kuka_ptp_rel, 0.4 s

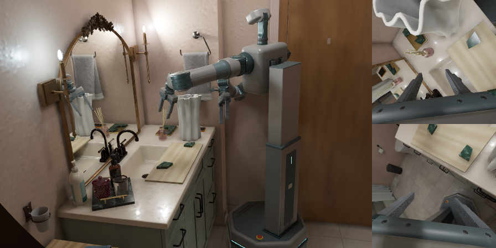R joints 43 -9 -84 119 -120 90 60, 169 253 184, -35 41 -84, 75 -42 -52, 128. L joints 95 92 -108 129 -116 66 -46, 470 507 236, 38 6 -92, -93 1 -38, 75. Torso joints 931. Base. Camera -1256 1882 958, 70 -63 -34, -69 -72 -6

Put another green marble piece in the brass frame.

L: PTP_REL {A1 -3.38, A2 0.45, A3 -8.06, A4 1.08, A5 0.81, A6 -4.01, A7 8.21}
L: GRIP(70.9)
